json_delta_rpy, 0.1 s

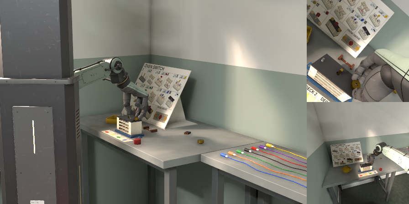R 403 -259 93, 0 0 -100, 65 -76 0, 16, tips 13 39 147, 31 73 149, 8 74 149, -14 52 67. Base. Camera -1643 -489 545, 98 7 -19, 7 -100 0

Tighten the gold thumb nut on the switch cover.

{"arm": {"grip": 0.00, "thumb": {"thumb_x": -6.1, "thumb_y": -15.2, "thumb_z": 7.2}, "index": {"index_x": 2.2, "index_y": 7.0, "index_z": 2.5}, "middle": {"middle_x": 1.1, "middle_y": 10.0, "middle_z": 5.2}}}
